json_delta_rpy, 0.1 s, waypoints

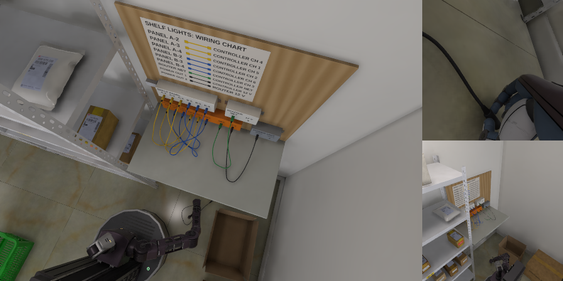R 446 -346 9, 12 -24 -96, 77 64 -6, 2, tips 15 28 91, 16 48 92, 6 37 56, -8 34 50, -18 34 45. Base. Camera 370 -474 1977, 31 10 -94, 32 -95 1

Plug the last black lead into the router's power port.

{"arm": {"position": {"x": 4.0, "y": 0.0, "z": -7.4}, "rotation": {"roll": 0.2, "pitch": -0.4, "yaw": 0.4}, "grip": 0.00, "thumb": {"thumb_x": 0.2, "thumb_y": 3.1, "thumb_z": -1.2}, "index": {"index_x": 0.3, "index_y": -3.7, "index_z": -1.9}, "middle": {"middle_x": 0.0, "middle_y": 0.5, "middle_z": -0.4}, "ring": {"ring_x": -0.3, "ring_y": 1.2, "ring_z": -0.3}, "little": {"little_x": 0.2, "little_y": 0.3, "little_z": 0.0}}, "base": {"forward": -0.6, "left": 0.7, "turn_left": 0.0}}
